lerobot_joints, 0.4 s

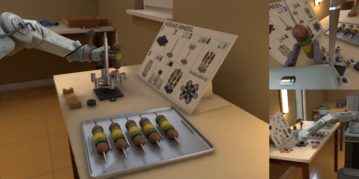R joints 21 77 -32 48 -90 110 -98, 507 -501 150, -74 -67 0, -67 74 0, 40. Torso joints 480. Base. Camera -280 -243 390, 83 -37 -42, -41 -91 1
{"j1.pos": 21.3, "j2.pos": 77.0, "j3.pos": -31.7, "j4.pos": 47.7, "j5.pos": -90.4, "j6.pos": 110.1, "j7.pos": -98.1, "grip.pos": 56, "t1.pos": 480.0, "forward.pos": 0.0, "left.pos": 0.0, "turn_left.pos": 0.0}

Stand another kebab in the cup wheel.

{"j1.pos": 19.1, "j2.pos": 76.2, "j3.pos": -30.6, "j4.pos": 48.4, "j5.pos": -90.6, "j6.pos": 113.0, "j7.pos": -98.6, "grip.pos": 56, "t1.pos": 479.0, "forward.pos": -0.1, "left.pos": 0.0, "turn_left.pos": 0.0}
